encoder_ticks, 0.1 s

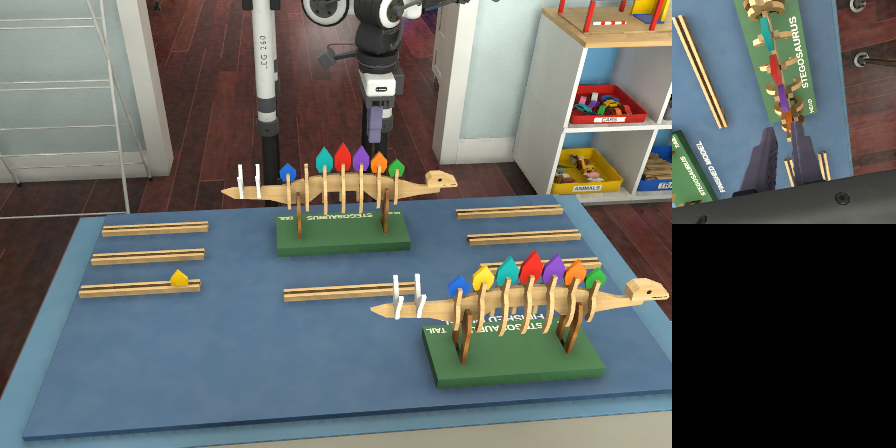R joints -72 103 82 125 75 89 36, 623 51 247, 0 0 -100, -100 0 0, 15. Torso joints 661. Base. Camera 1569 -99 739, -81 7 -59, 8 100 1
1233,3222,2982,3465,2897,3060,2458,15,661,0,0,2048

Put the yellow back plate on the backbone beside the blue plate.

1322,3240,2984,3433,2881,3059,2402,26,661,0,0,2048
